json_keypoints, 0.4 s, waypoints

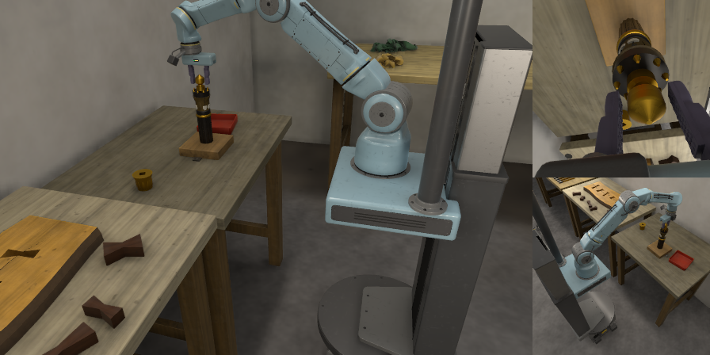R 684 -136 1034, 0 0 -100, -100 1 0, 40. Base. Camera 68 1087 1419, 26 -83 -49, -96 -28 -3
{"arm": {"points": [684.0, -136.1, 1153.5, 713.8, -135.9, 1033.4, 653.4, -135.5, 1033.6]}, "base": [0.0, 0.0, 0.000]}

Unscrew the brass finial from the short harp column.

{"arm": {"points": [676.8, -151.0, 1152.5, 694.3, -174.9, 1032.3, 657.6, -126.9, 1032.6]}}
